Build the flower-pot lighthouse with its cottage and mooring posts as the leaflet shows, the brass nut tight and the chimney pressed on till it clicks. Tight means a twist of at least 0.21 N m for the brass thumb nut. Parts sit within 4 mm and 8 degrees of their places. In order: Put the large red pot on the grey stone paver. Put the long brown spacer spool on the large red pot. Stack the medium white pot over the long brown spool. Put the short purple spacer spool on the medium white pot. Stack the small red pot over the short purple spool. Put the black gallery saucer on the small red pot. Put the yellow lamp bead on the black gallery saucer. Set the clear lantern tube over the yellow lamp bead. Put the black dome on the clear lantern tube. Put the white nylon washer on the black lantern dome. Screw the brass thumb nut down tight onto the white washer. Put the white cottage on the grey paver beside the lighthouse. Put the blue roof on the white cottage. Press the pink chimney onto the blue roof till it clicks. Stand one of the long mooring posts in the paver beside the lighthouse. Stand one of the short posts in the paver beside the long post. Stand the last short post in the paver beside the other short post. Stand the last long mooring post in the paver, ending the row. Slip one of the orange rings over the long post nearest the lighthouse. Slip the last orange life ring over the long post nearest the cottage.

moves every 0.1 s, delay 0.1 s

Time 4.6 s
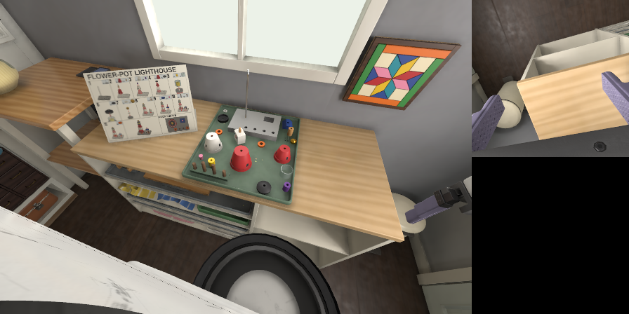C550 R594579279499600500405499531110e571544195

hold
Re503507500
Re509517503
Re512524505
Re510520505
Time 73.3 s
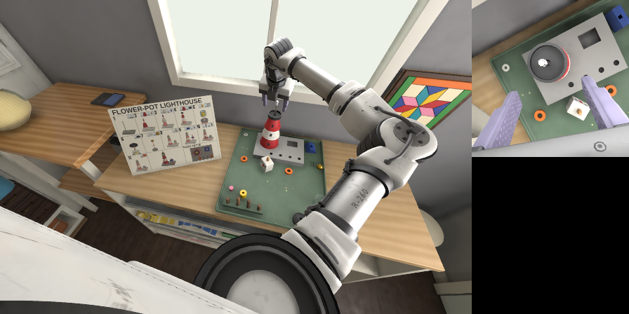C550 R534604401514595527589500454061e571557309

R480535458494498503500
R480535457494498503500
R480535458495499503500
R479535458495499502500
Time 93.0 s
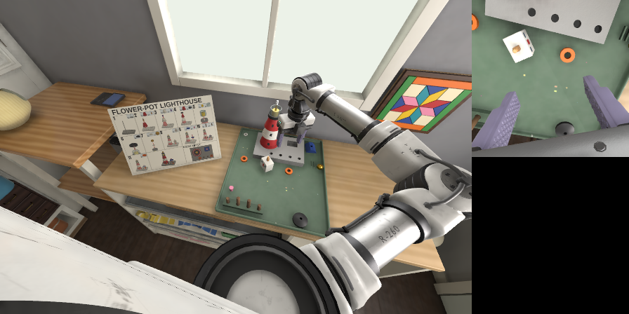C550 R548623369500600500597500522072e587566287

R510527455499503500500
R510526455
R509526455500502500500e508516456
R509527455500503500500
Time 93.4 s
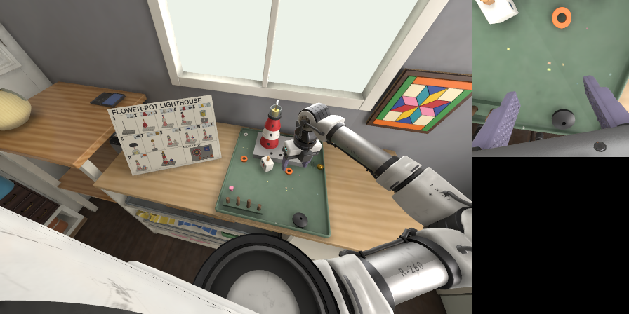C550 R552634349501600500598499519072e593571269

R509527455499503501500
R509526455499502501500
R509526456500502500500
R508525458500502500500
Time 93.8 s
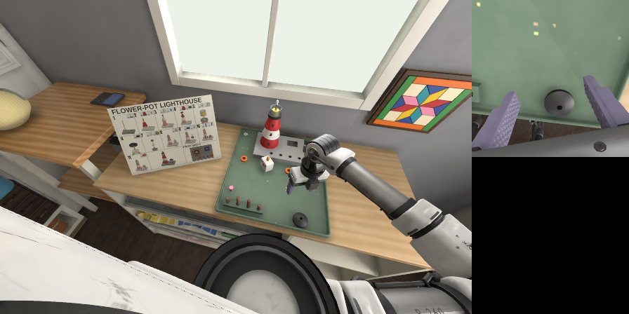C550 R556645330500600500599500515072e594577248

R507520465499502500500
R505515474
R503509484
hold
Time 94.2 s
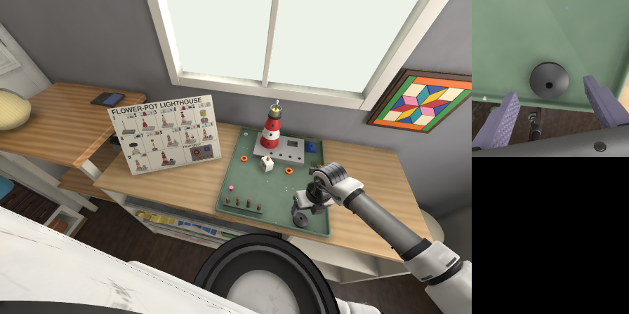C550 R559654315500600500599500513072e593579232

hold
hold
R498509501
R497518501
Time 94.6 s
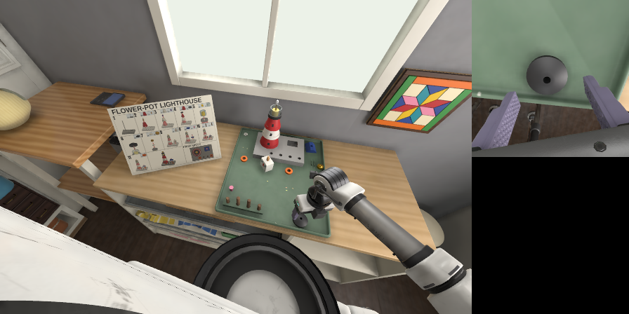C550 R559655314500600500599500513072e592579231

R498522500
R499521500e498515500
R499517500e498513500
R500512500
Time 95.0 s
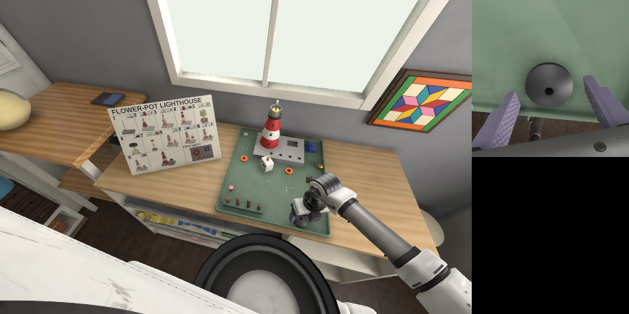C550 R558663314500600500599500513072e592585232

R501506500
R500502500
hold
R500500500500500500460
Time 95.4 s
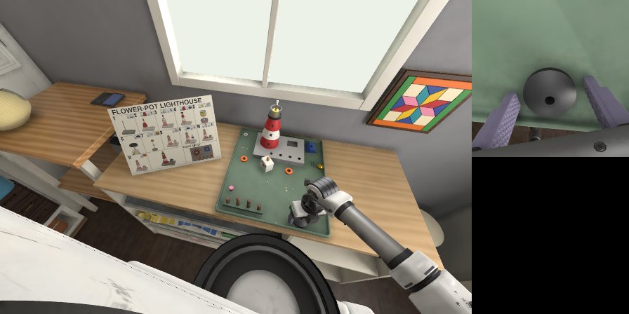C550 R558667314500600500599500513072e592587232

R500500500500500500460
R500500500500500500460
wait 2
R500500500500500500460
R500500500500500500490
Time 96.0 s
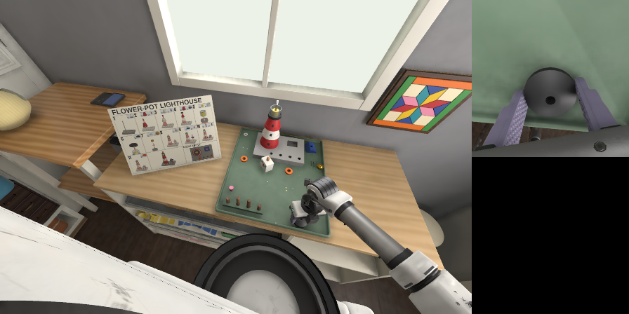C550 R558667314500600500599500513053e592587232

R500500500500500500490
R500498500500500500490
R500489502
R499478507
R496470520500499500500
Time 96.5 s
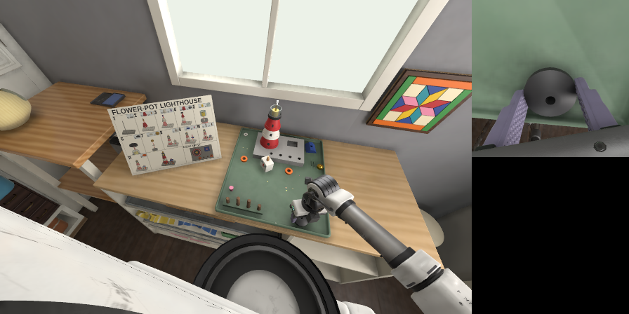C550 R558664314500600500599500513053e592586232

R494467534500498500500
R492466541500498500500
R491465543500498500500
R492464543501498500500
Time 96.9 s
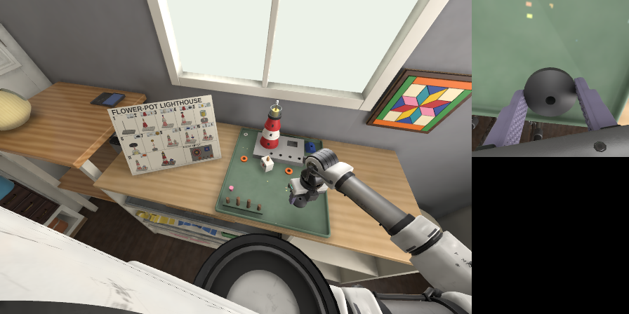C550 R555649328500600499599500515053e594580245

R492464543501497500500
R492464543500497500500e496486544
R492464543500498500500e494486543
R492464543501498500500
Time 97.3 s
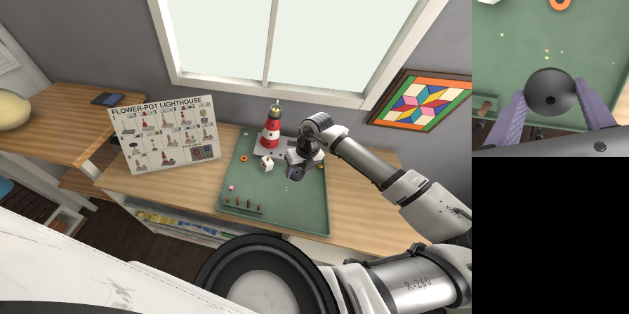C550 R552633347500600500598500519053e594572264

R492464543501497500500
R491465543500497500500
R492466544500497500500
R492467544
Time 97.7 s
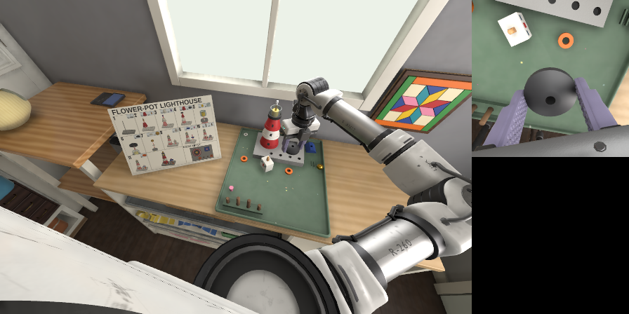C550 R548618366500600499597500523053e589566282

R491467545501498500500
R491469545501497500500
R491471547501497500500
R492474546500498500500
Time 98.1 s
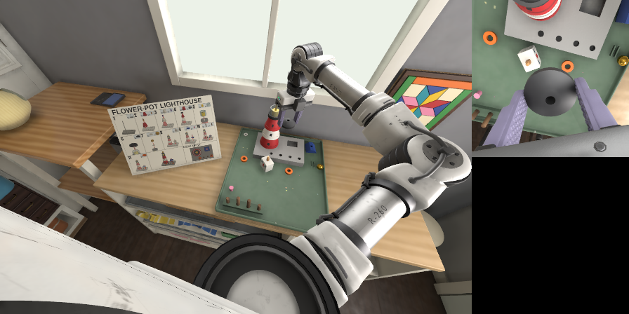C550 R545605385499600500596501527053e579558299

R492477544501498499500
R494484535501498499500
R496490524
R499496512
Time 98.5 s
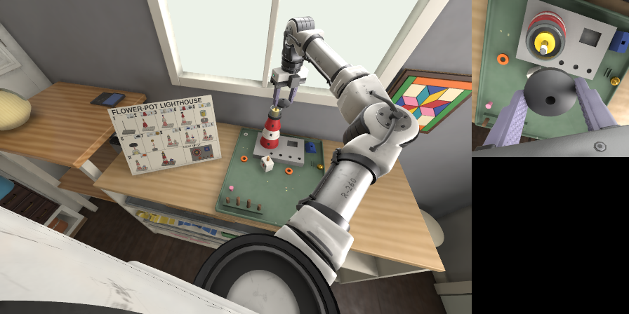C550 R541596402500600499596500529053e565553315

R500499504
hold
hold
R498503508
R496505516
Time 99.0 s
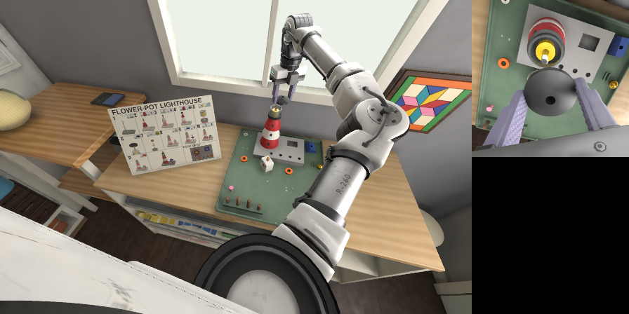C550 R541596404500600500596500529053e562553317

R494506517
R496506513
R498506508
R500507503
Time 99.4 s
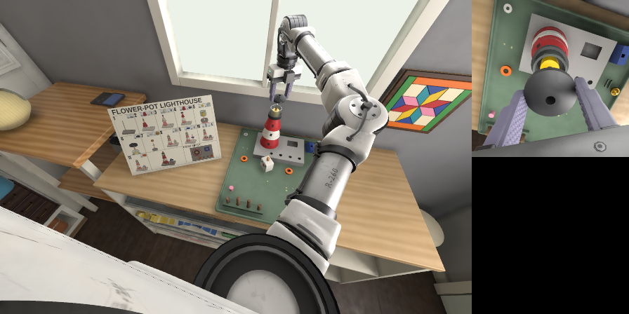C550 R539598410500600500596500529053e556554322

R500508501
R500510500
R500516500
R500521500
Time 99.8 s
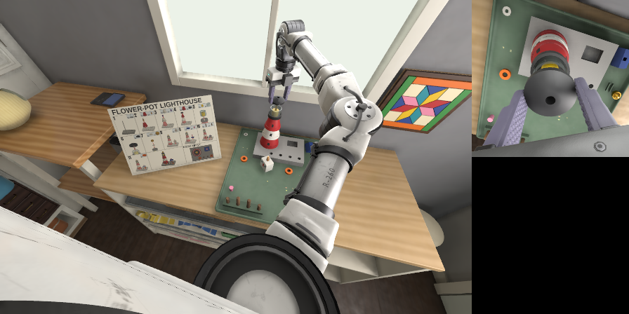C550 R539602411500600500596500529053e556556323

R500519500
R501512500
R500505500
hold
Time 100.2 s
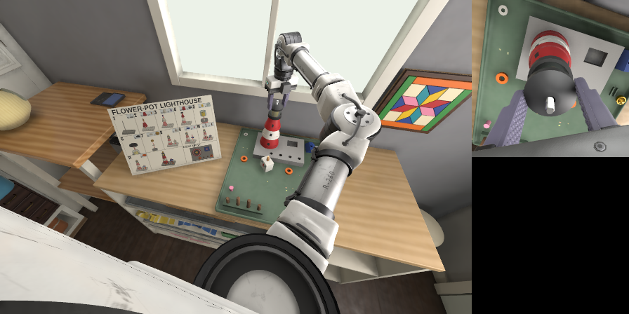C550 R539609411500600500596500529053e557559323

hold
R500501500500500500512
hold
hold
hold
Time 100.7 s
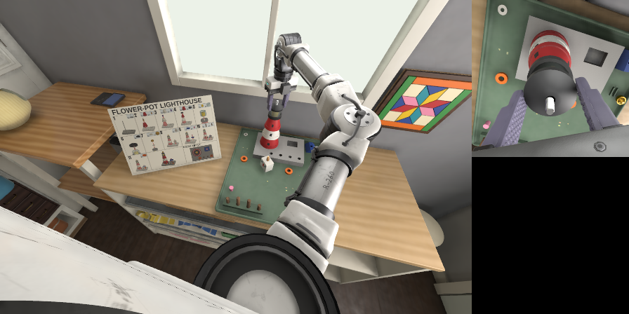C550 R539609411500600500596500529063e557559323

R500498500
R500489500
R499479500
R496469498
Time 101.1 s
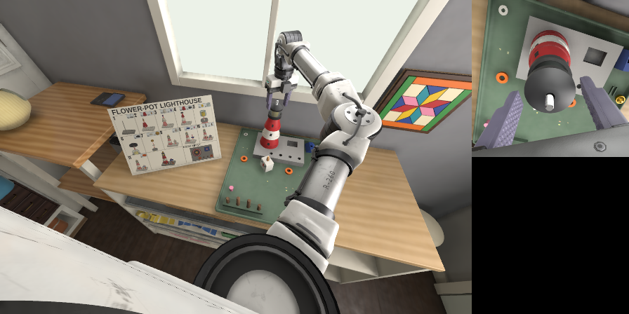C550 R539606411500600500596500529065e557558323

R492466495500501500500
R482481488502508500500
R471500480503514500464
R464513475503516501500e520507485
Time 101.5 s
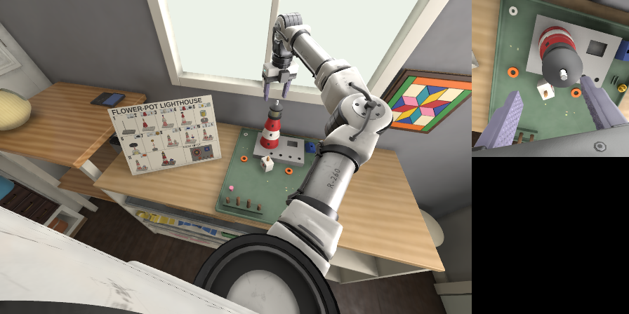C550 R533596407501600502598499522065e557553321

R461518475504517501500e516509489
R462524480504518500500e510512494
R467529488504518500500e503512500
R473533499503518501500
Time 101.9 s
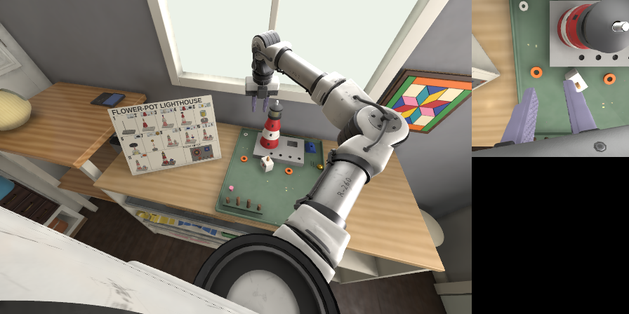C550 R517605397502600508600499496029e564556317

R481535507503518500500
R488534513504517499500
R493532517504517499500
R496532522504518498500
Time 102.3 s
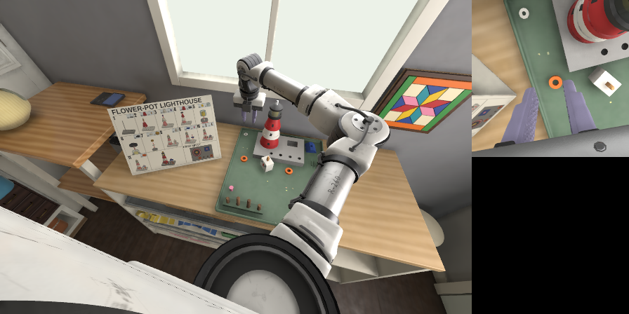C550 R510619401505599512595499470029e561561320

R498535525504518498500
R500537529504517498500
R503538532504517498500
R504539534503517498500
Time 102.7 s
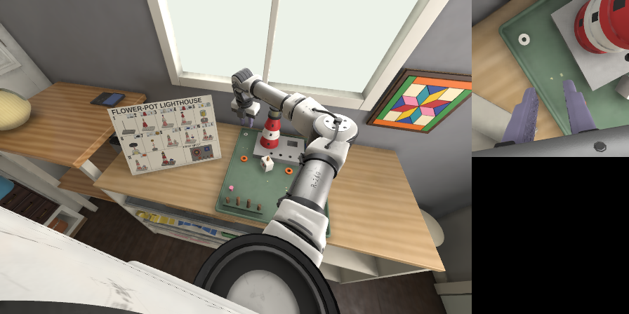C550 R509634412511598515584498446029e553568326

R504539534503517498500
R503538533504516498500
R504534531504515498500
R503526524503512498500
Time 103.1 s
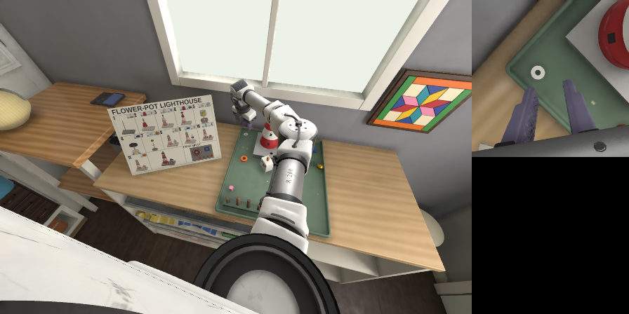C550 R511651426518597515568499427029e537577334

R502518516503508499500
R501509508
hold
hold
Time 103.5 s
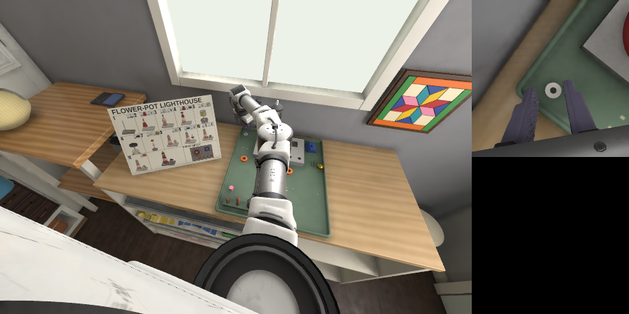C550 R511658432520597516560500420029e524583338

hold
R500507500
R500514500
R500518499
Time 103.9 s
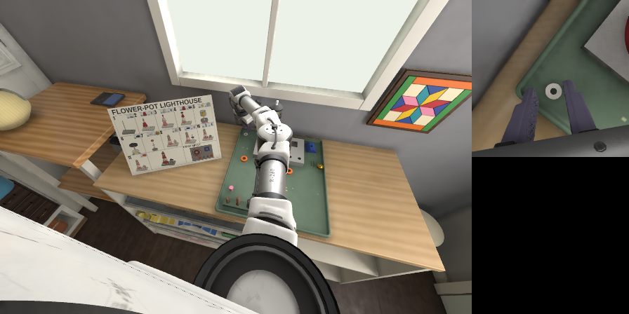C550 R511660432520597516561500420029e524584338

R500517499
R500514500
R500510500
hold
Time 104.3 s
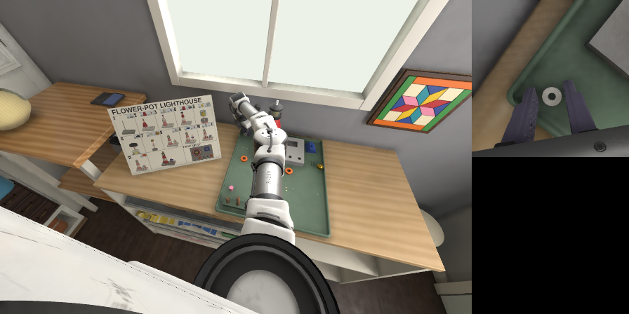C550 R511666432520597516561500420029e522587337

R500501500
R500500500500500499471
hold
hold
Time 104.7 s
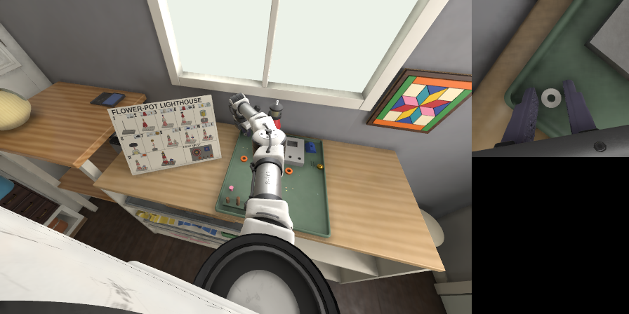C550 R511667432521596516561500421029e521588337

hold
hold
hold
R500498500
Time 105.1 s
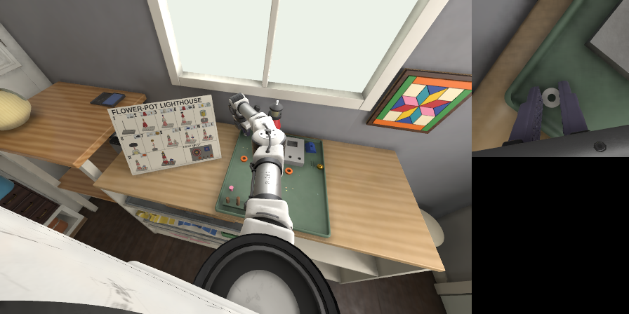C550 R511667432521596516561500421019e521588337

R500488500
R500476500
R500465499
R501457496499498501500
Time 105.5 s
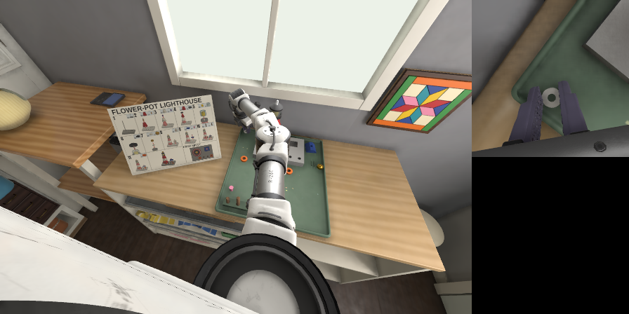C550 R511660432521596516561500421019e523585337

R501451492499494501500
R502447488500490500500
R502446486500488500500
R502446485499487500500
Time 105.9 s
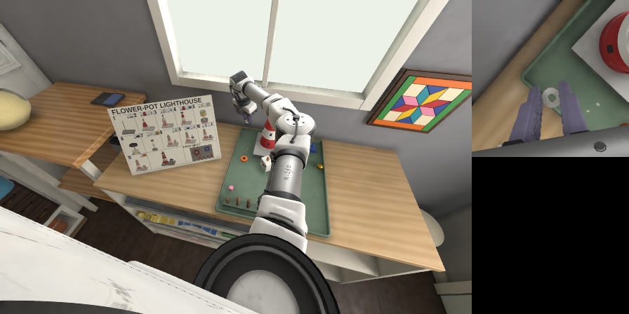C550 R512638428519596519569500427019e535574335

R502446485499487500500
R503446485499487500500
R507447484499486500500
R513449482499484500500
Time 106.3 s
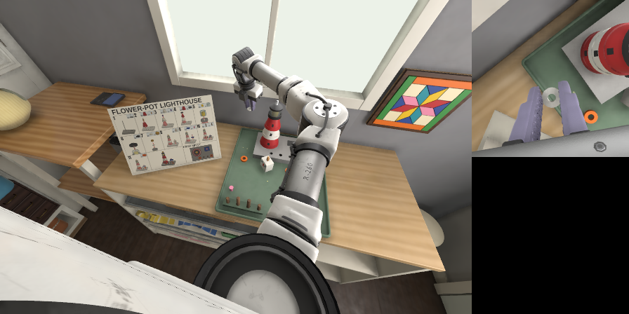C550 R513615422515596521582500442019e546561330

R523455481499483500500
R532462480499483500500
R540474481500484501500e533495474
R543486483500486501500
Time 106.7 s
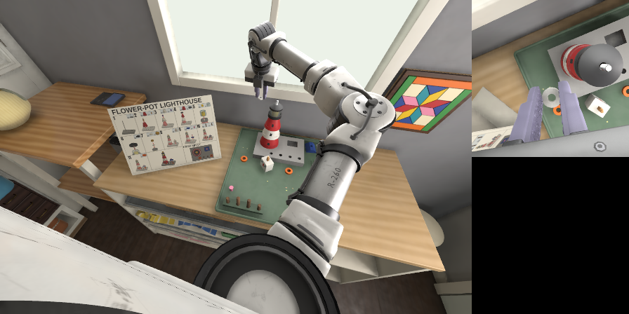C550 R524597414510597524593500464019e557551321

R537497487499489500500
R525500492499493500500
R512501497500497500500
R504501499
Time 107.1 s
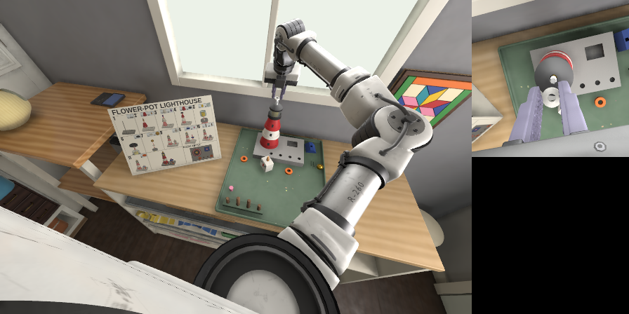C550 R538595409505597525597500477019e568552312

R501501500500500499500
hold
R500500501
R501503506
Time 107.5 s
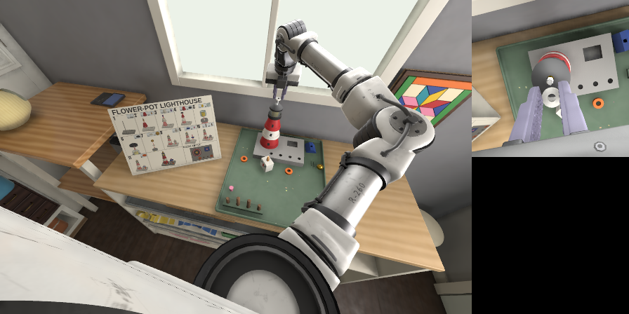C550 R538595409506597525597500478019e568553311

R502506510
R502507509
R501507505501500500500
R501506502
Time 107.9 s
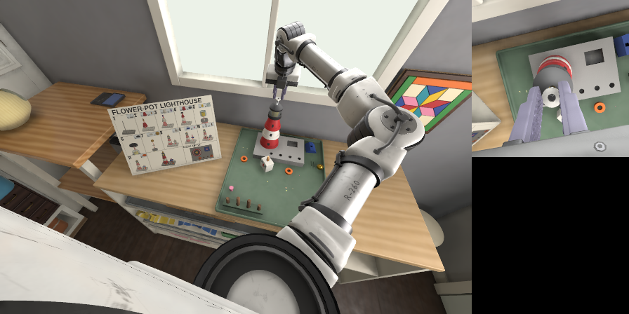C550 R539598412506597525597500478019e567554313

R501507500
R500509500
R500511500
R500511500
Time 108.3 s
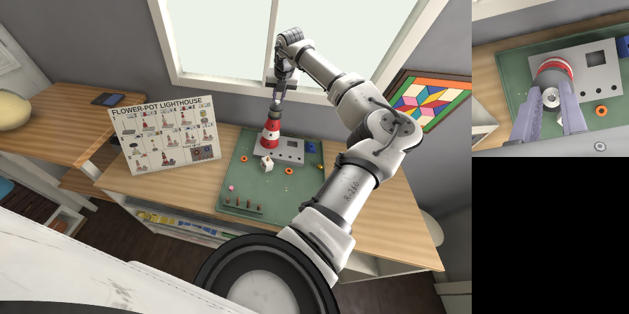C550 R539601412506596526597500478019e567555313

R500509500
hold
hold
R500502500500500500510
R500502500500500500509
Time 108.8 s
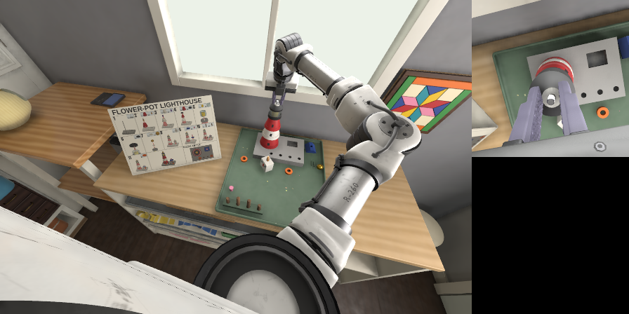C550 R539604412506596526597500478019e568557313

hold
hold
hold
hold
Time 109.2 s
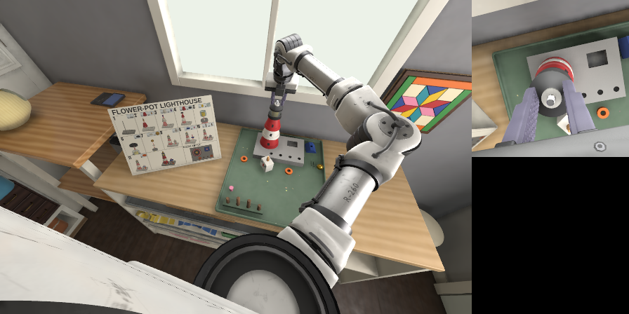C550 R539604412506596526597500478028e568557313

R500497500
R500488500
R501480498499499500500
R507485488498493500500
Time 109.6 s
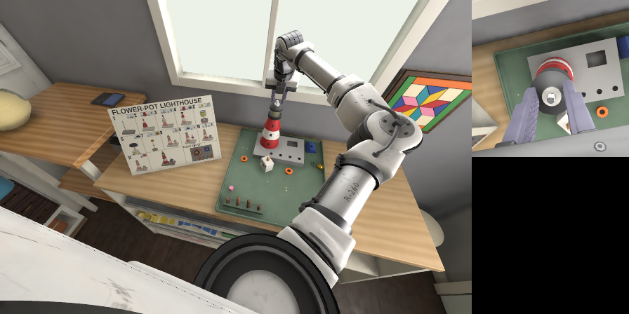C550 R539601412506596526598500478028e567556313

R515496478498486500515
R521506472497483500500
R524512471496482501500
R528521471496482501500
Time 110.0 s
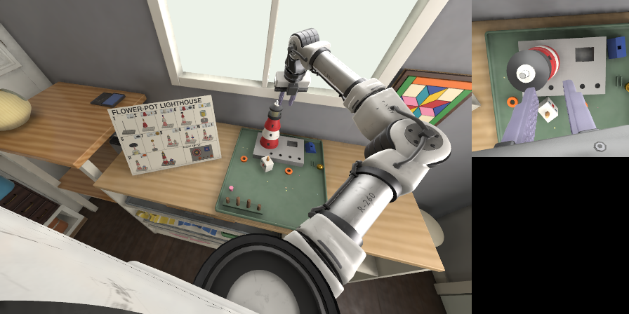C550 R546600403501597523600499498037e573555306

R531528473497482500500
R528527479497482499500
R522522485497482498500
R518520489497482498500
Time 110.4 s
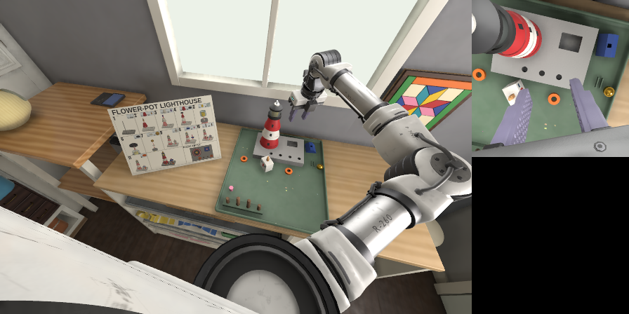C550 R558610393496598519597499525043e582562295

R518520490497482498500
R519521490497481498500
R520522489497481497500
R521524489497482497500
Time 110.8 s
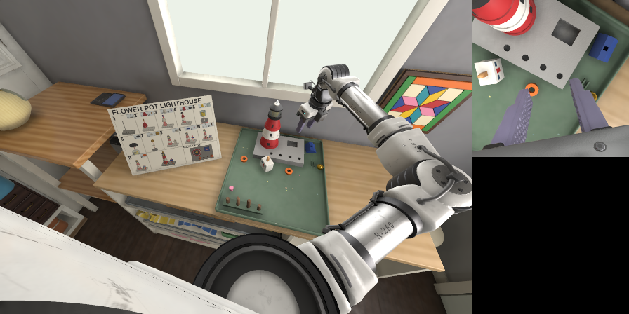C550 R566619388495599514586498551043e584566292

R522525490497482498500
R523527490497481498500
R524528490497481497500
R524529489497481497500
